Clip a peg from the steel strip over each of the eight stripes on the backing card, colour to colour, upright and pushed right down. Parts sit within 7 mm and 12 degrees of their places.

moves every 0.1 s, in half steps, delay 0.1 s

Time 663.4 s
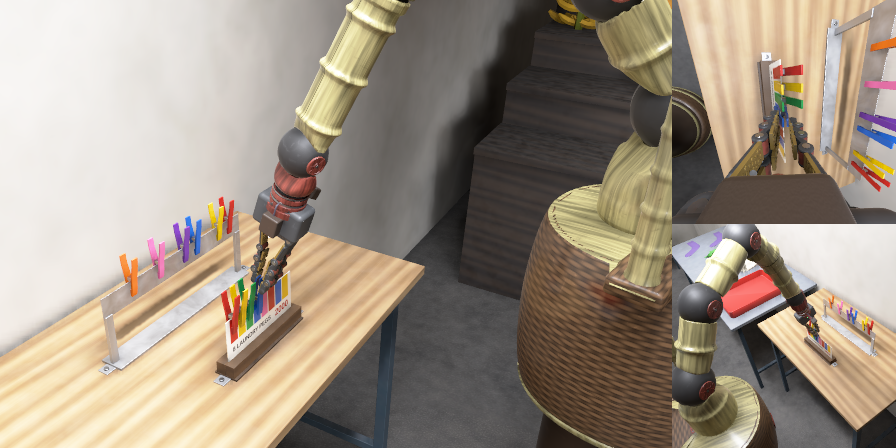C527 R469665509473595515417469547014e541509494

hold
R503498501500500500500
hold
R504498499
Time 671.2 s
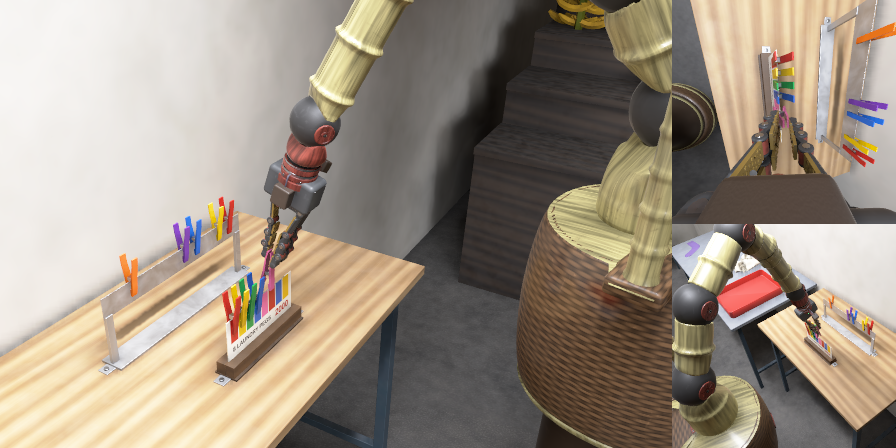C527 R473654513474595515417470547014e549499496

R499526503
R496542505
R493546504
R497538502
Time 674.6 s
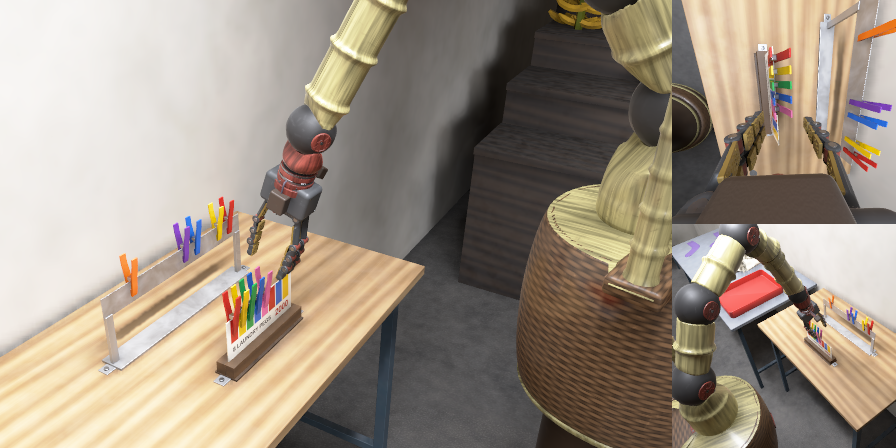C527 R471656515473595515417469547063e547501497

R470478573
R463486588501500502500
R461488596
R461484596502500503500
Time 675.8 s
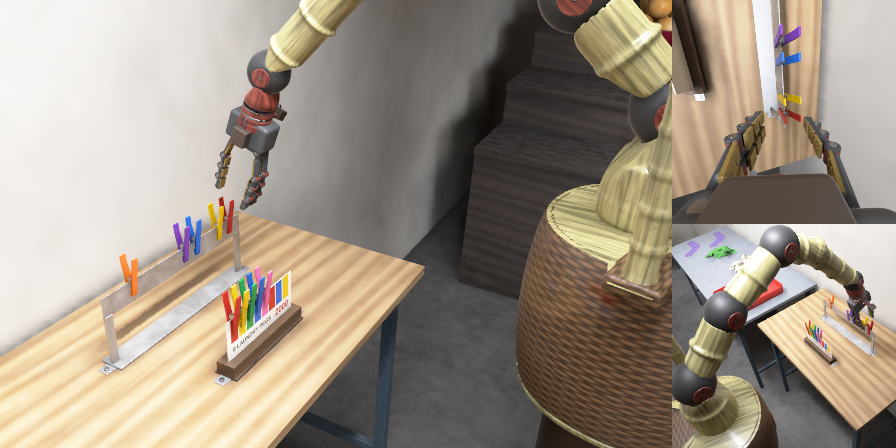C527 R448648568471594516418467547063e542512524

R500538510
R504532502
R504516499
hold
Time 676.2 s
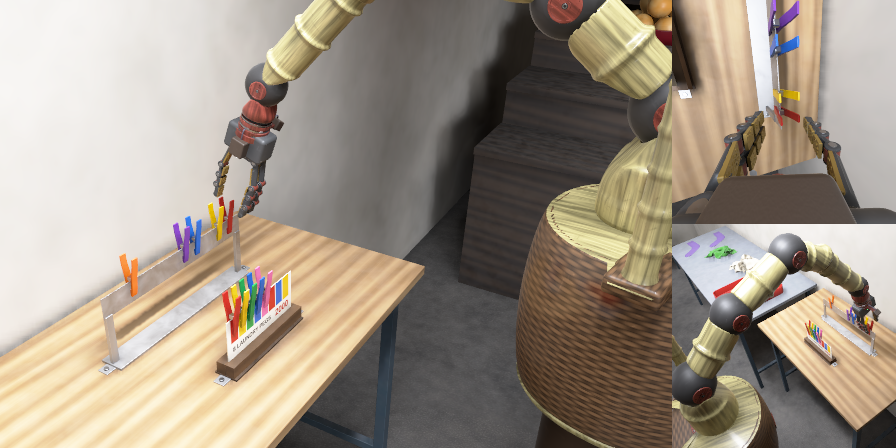C527 R447655571471594517419466547063e539518527

hold
hold
hold
R502496499500500500460
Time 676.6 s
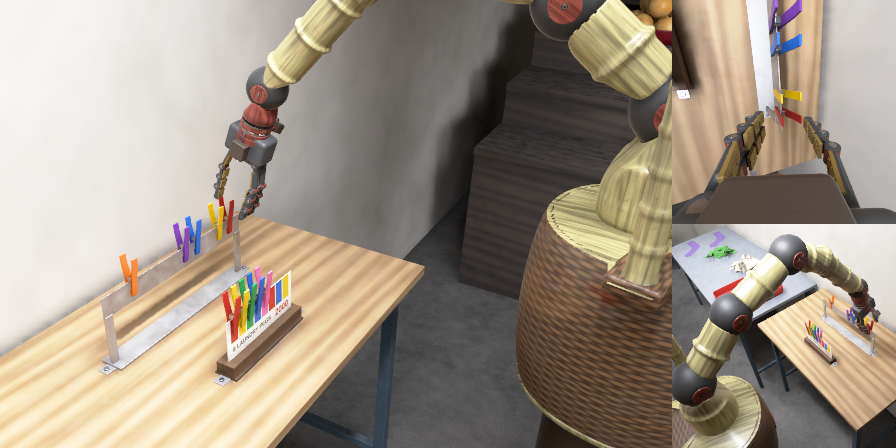C527 R447656571470594517419466547063e539519527

R502496499500500500460
R503496501500500500460
hold
R503496501500500500460
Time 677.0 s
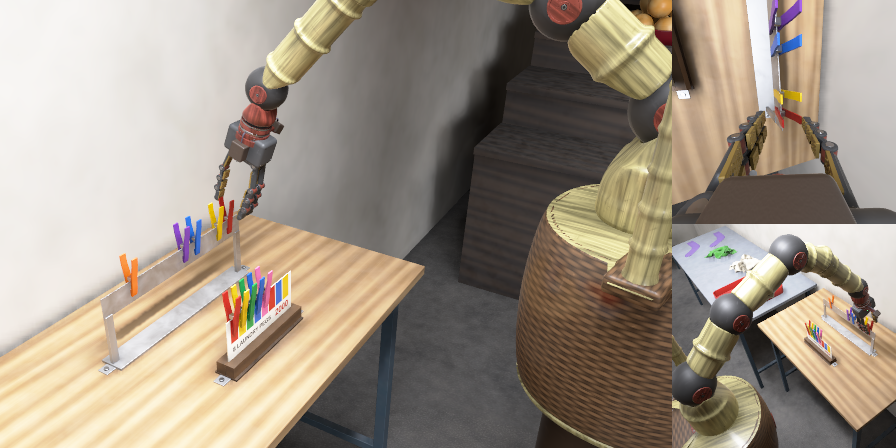C527 R447656571470594517419466547055e539519527

R504496499500500500460
R506498498500500500460
R504498499500500500465
hold
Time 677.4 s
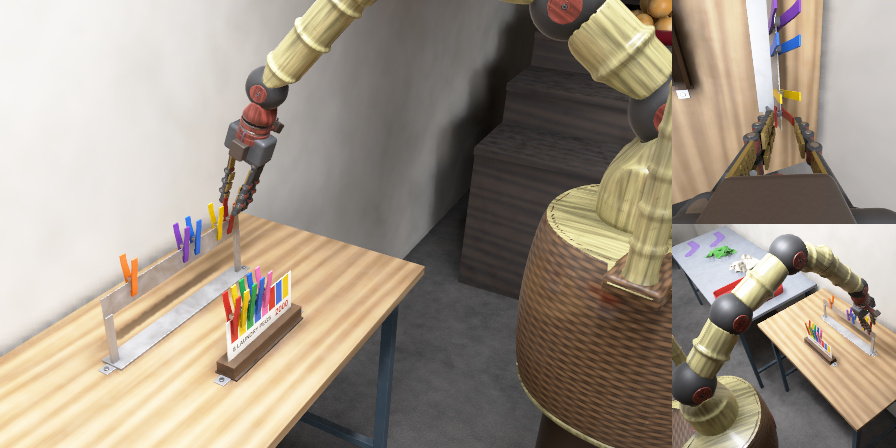C527 R447656571470594517419466547029e539519527

hold
hold
hold
hold
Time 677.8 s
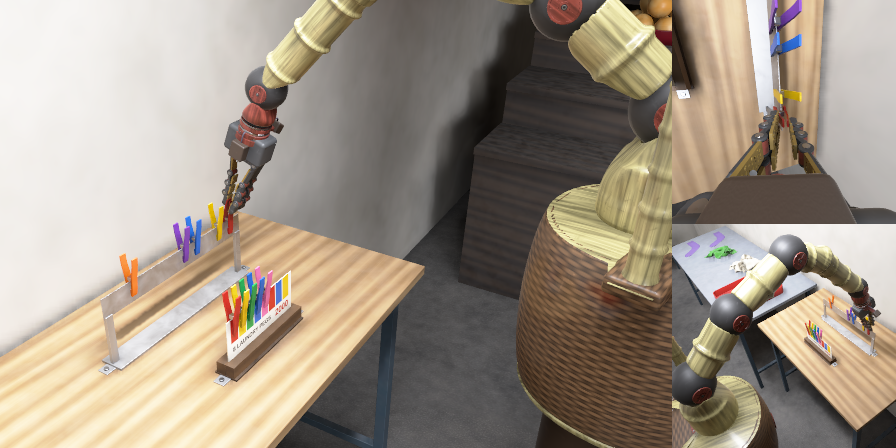C527 R447656571470594517419466547014e539519527

R506486498
R509470496
R513450494
R520436491
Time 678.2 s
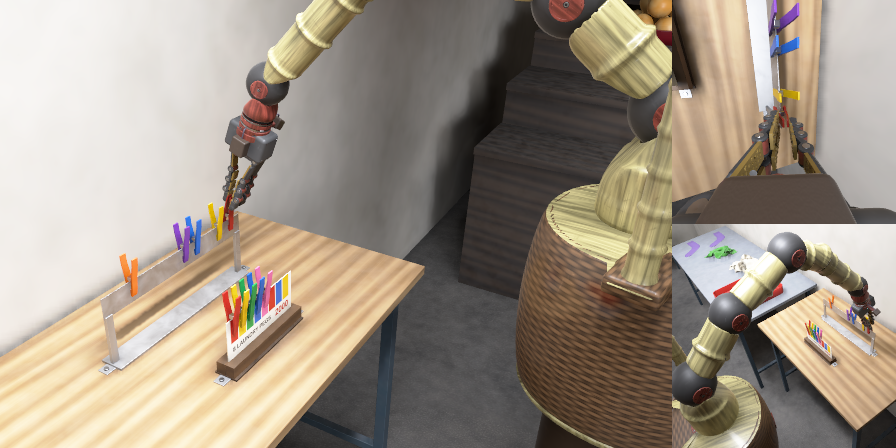C527 R447653571470594517419466547014e540517527

R532438483
R549458472
R556480455499500498500
R553492435
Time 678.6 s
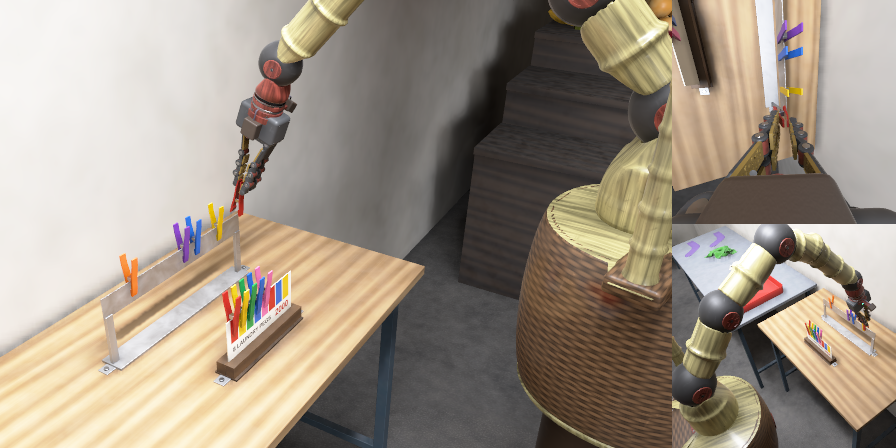C527 R455643566470594517419465547014e546506523

R539500415498500497500
R525506398
R516506392498500497500
R515506391
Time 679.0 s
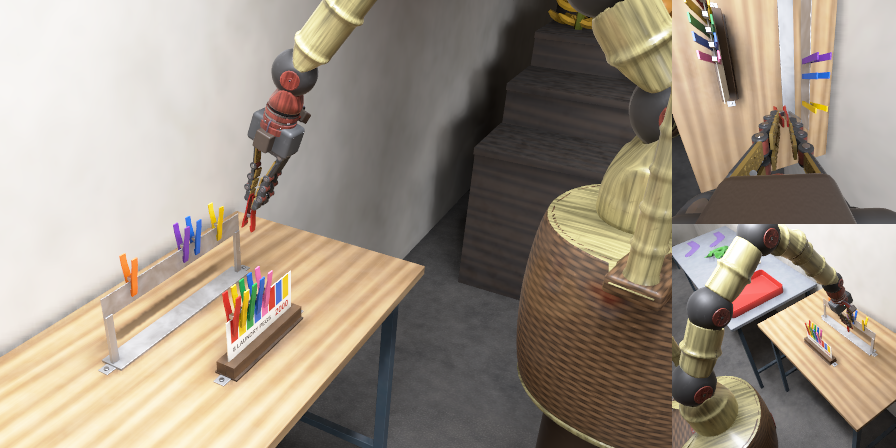C527 R462643547471594517418467547014e550500514

R518508398499500498500
R528512409
R540522427497500499500
R556534443496498498500
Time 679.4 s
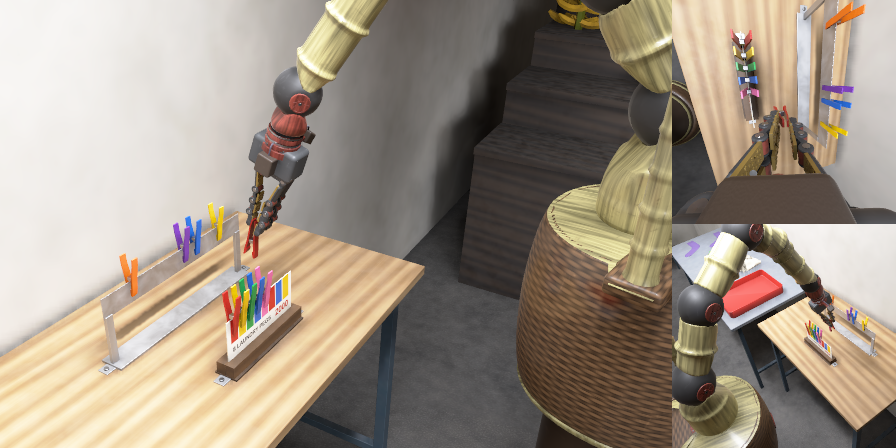C527 R466646526472595516418468547014e550498503

R555536463
R544528475499500498500
R527514486
R513504494
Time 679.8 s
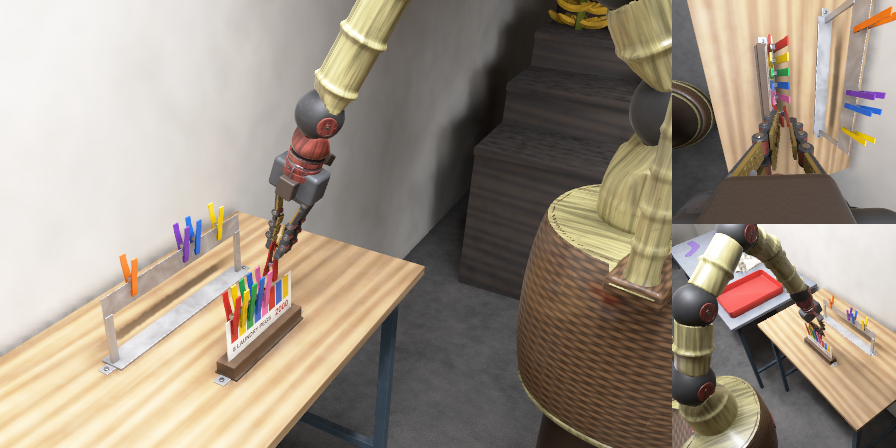C527 R475653519473595515417470547014e551498499

hold
hold
R504498499
hold
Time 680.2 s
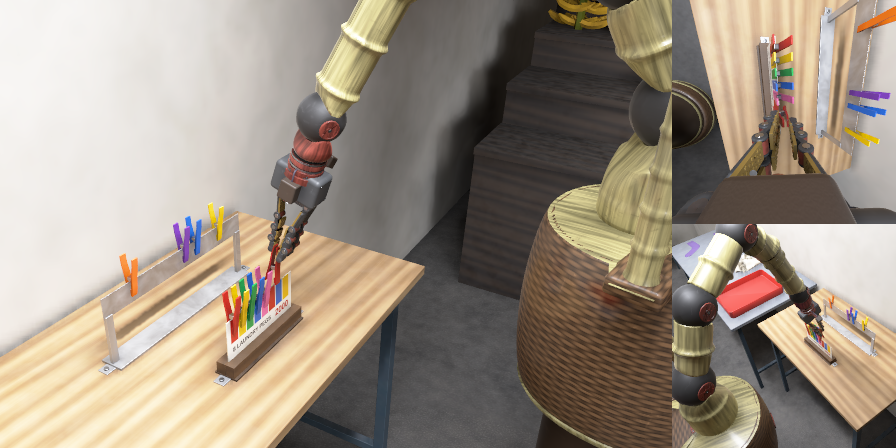C527 R476654518474595515417470547014e551499499

hold
R503498501
R501510502
R499526503
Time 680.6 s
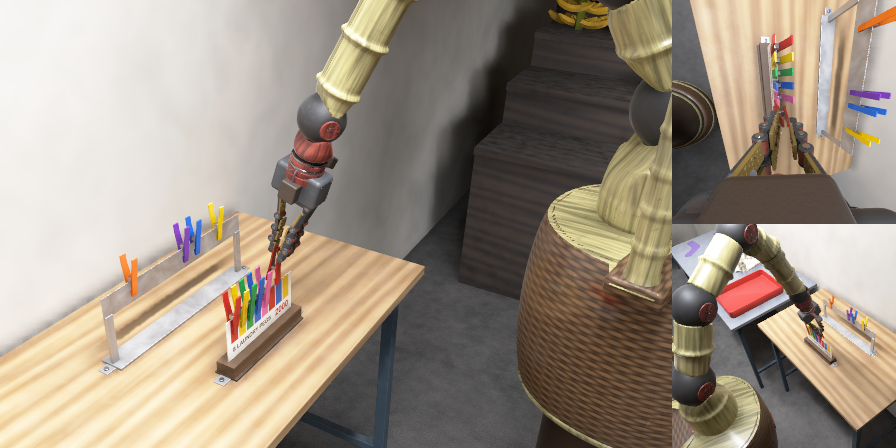C527 R476654518474595515417470548014e551499499

R498540504
R498546504
R499536503
R504522502
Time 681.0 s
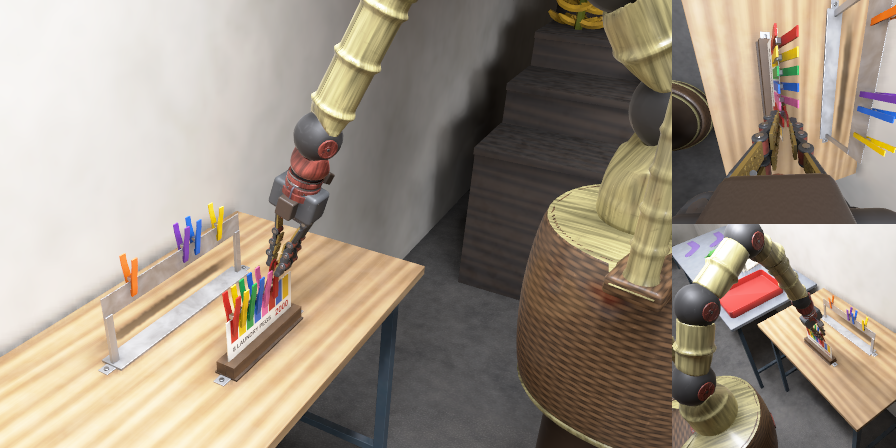C527 R475664519474595515417470548014e546505500

R503506501
hold
hold
R503498501500500500500
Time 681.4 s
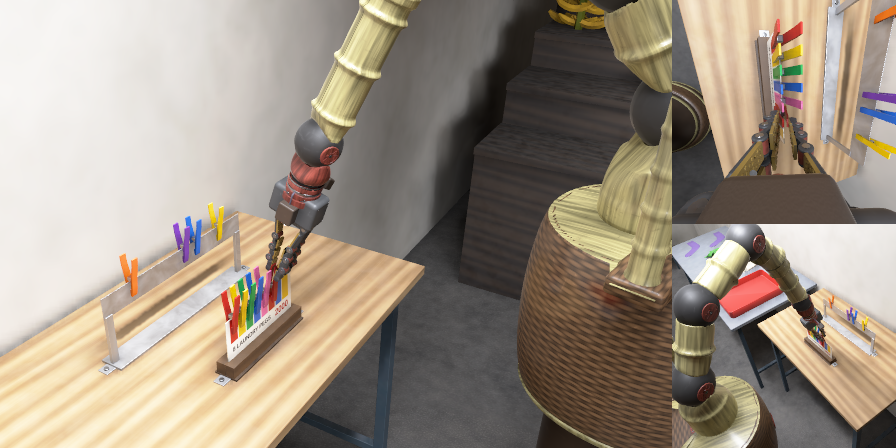C527 R475665519473595515418469548014e546508500

hold
hold
hold
R504496499
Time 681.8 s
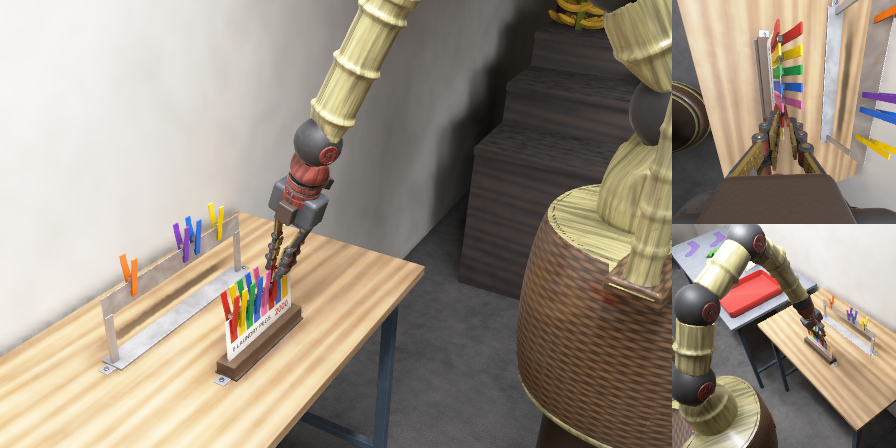C527 R474665519473595515418469548014e546507500

hold
hold
hold
R504496499500500500540
R504496499500500500540
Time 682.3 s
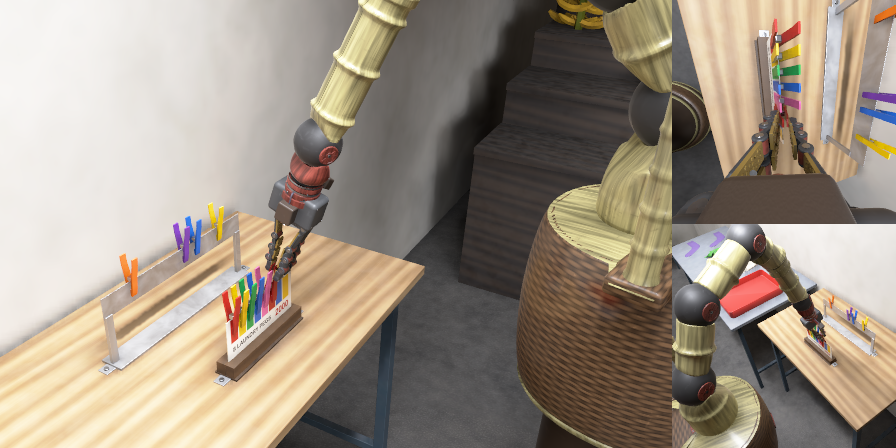C527 R474665519473595515417470548014e546507500

R504498499500500500540
R503498501500500500540
R503496501501500502540
R500494500501500502535
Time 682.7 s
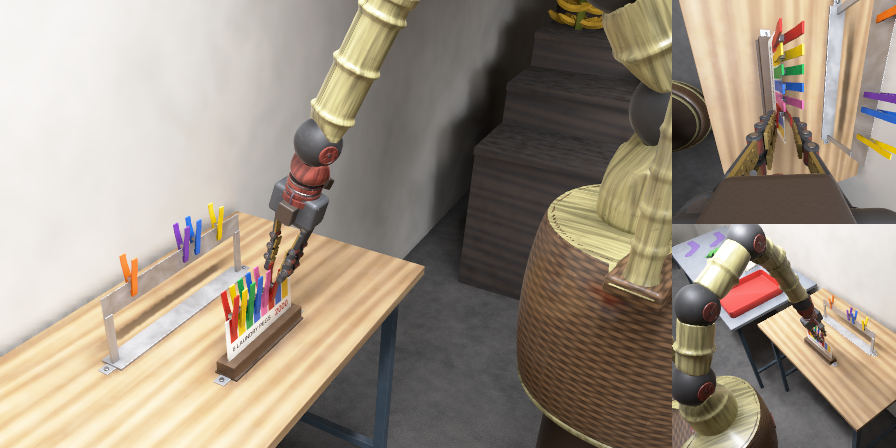C527 R475665519474595515417470547029e545507500

R504496499
hold
hold
hold
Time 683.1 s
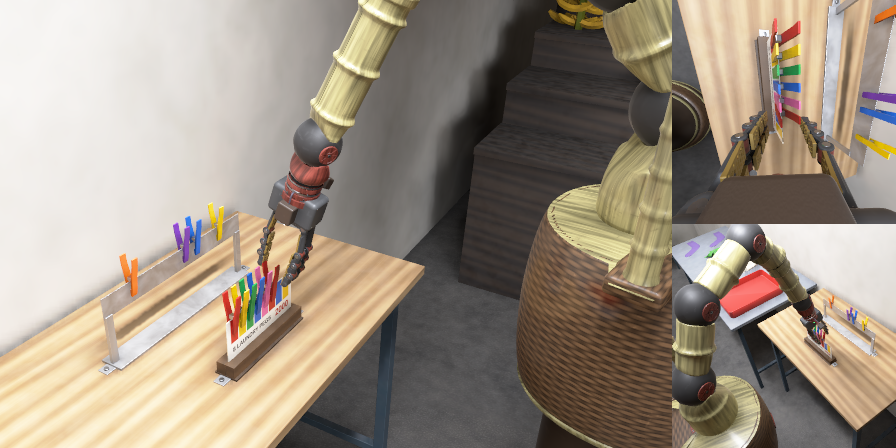C527 R474665519474595515417470547056e546507500

hold
R504490499
R504480499
R503460501
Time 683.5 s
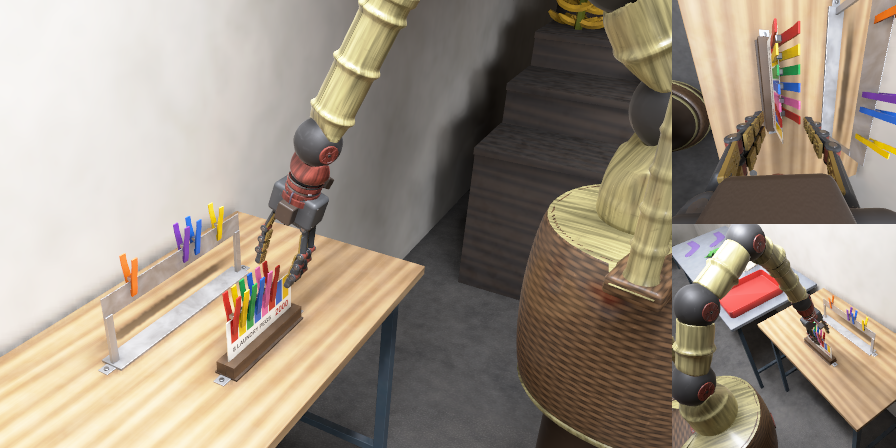C527 R474664519474595515417470547064e546507500

R499440503
R485438513
R468452524
R448470538500500500500
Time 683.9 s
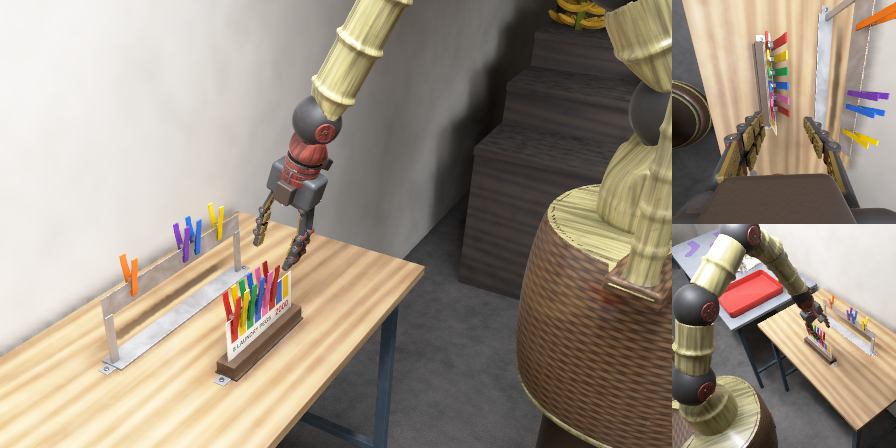C527 R473654520473595515417469547064e549500500

R430480550501500502500
R420486557
R418484558502500503500
R420482557
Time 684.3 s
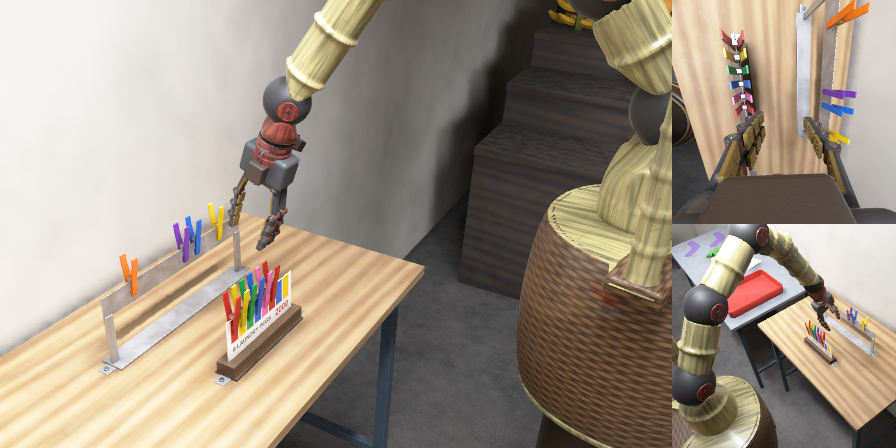C527 R458650530473595516417469547064e544503505

R423480557502502503500
R428484554502502506500
R437492545
R453508534502500503500
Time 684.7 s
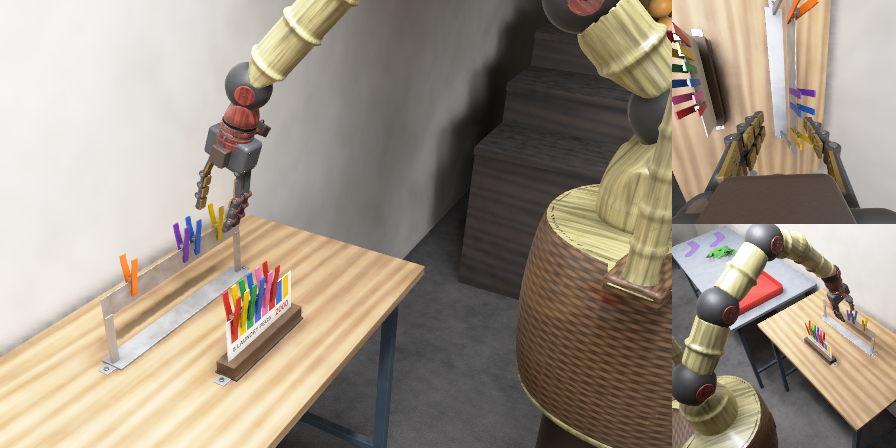C527 R441647542472594517418467547064e538511510

R470526523
R488538511
R499536503
R504522499
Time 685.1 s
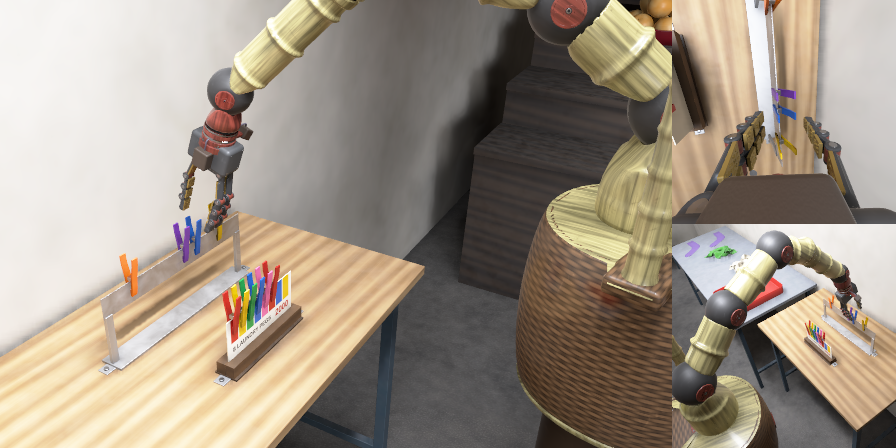C527 R433653548471594517419466547064e533520513

hold
R504498499
hold
hold
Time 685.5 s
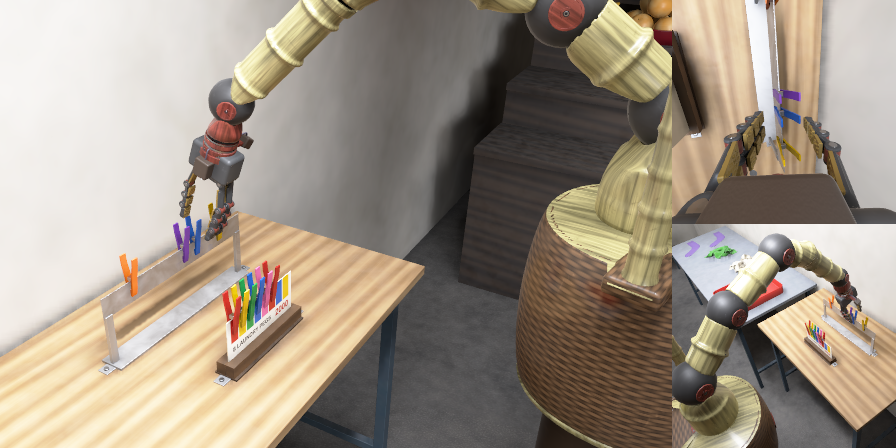C527 R433656548470594517419466547064e533522514

hold
R503496501500500500460
R503494501500500500460
R504494499500500500460
hold
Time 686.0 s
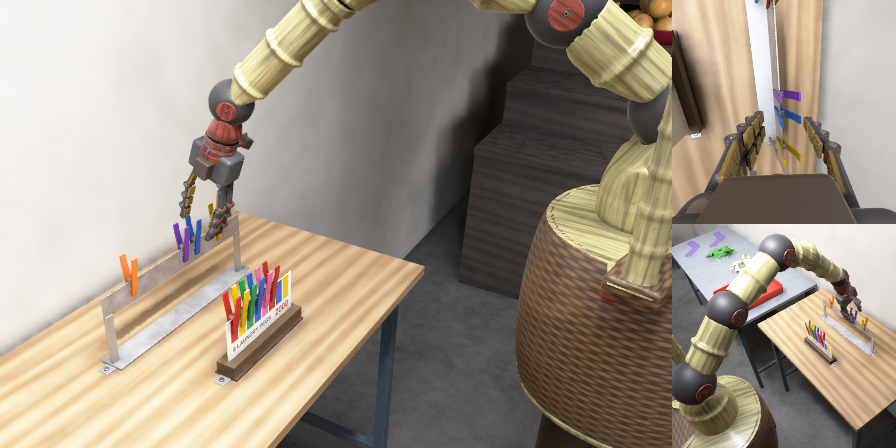C527 R433656548471594517419466547064e532522514

hold
R502496499500500500460
R503496501500500500460
R504498499500500500460
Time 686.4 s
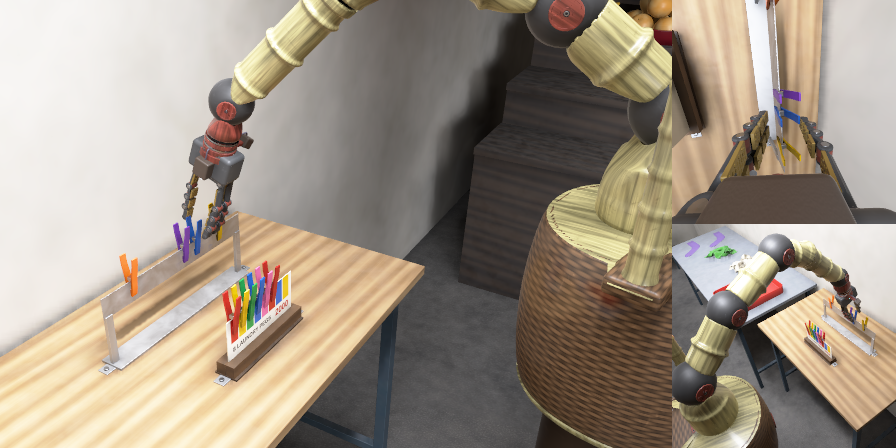C527 R433656548470594517419466547046e532522514

R506500498500500500462
hold
R503498501
hold
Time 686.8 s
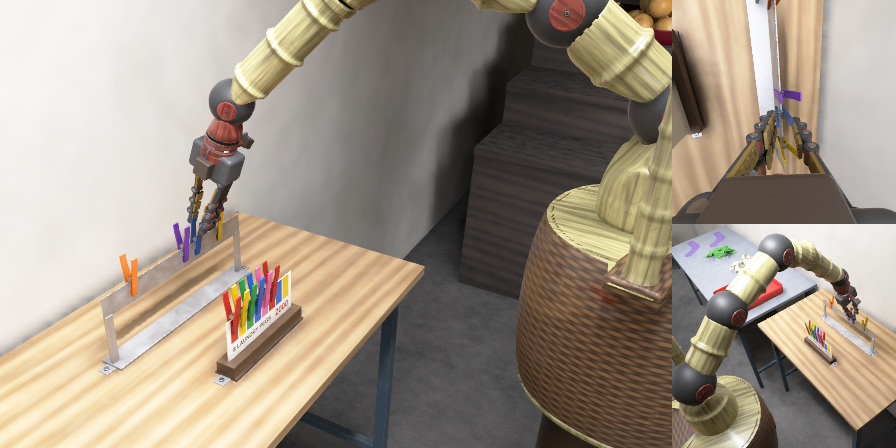C527 R434656548471594517419466547021e532522514

hold
hold
hold
R504488499
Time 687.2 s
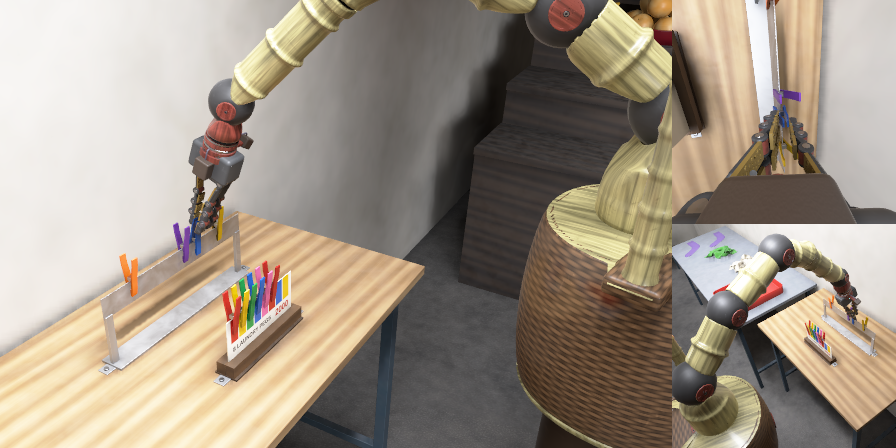C527 R433656548471594517419466547014e532522514

R508474497
R513452494
R518434490
R527436486
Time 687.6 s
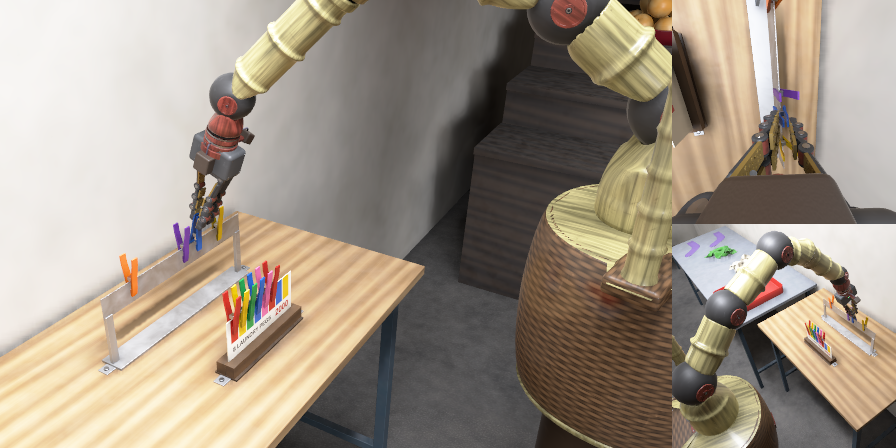C527 R434652547470594518419466547014e534519513

R540456480
R559478470499500498500
R575490461
R589500457498500497500
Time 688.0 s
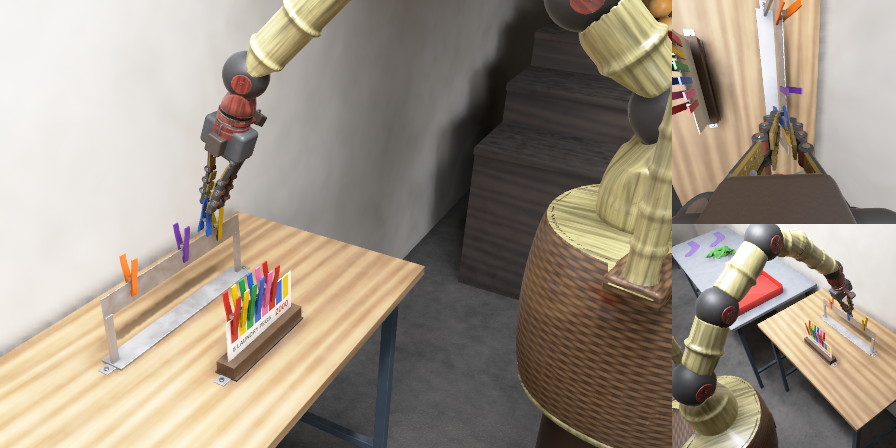C527 R442642543470594517419466547014e541508510

R595506455
R595512455498500497500
R593520456498500497500
R586528459
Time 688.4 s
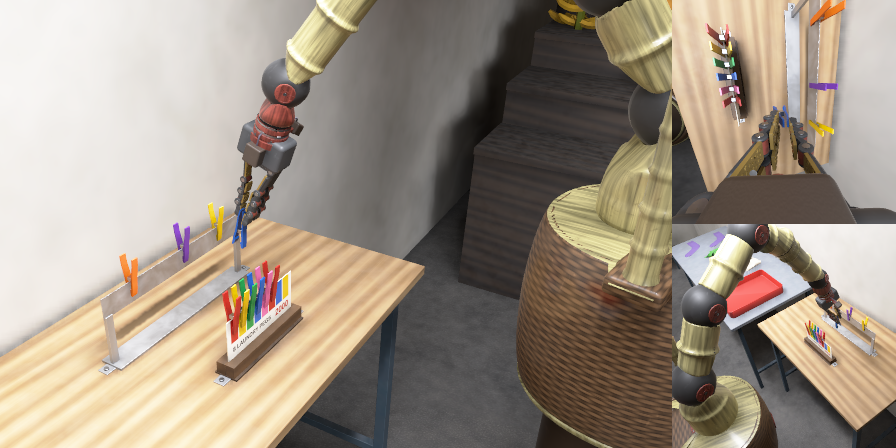C527 R461644533471594516418467547014e549499506

R576538463499500496500
R559536470
R540526477498498497500
R525512488
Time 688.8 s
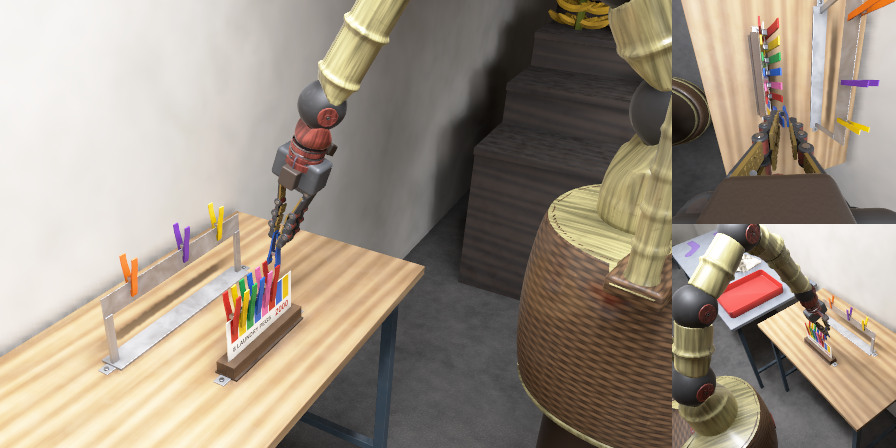C527 R477652525473595516418469547014e552498502

R514504495
hold
hold
hold
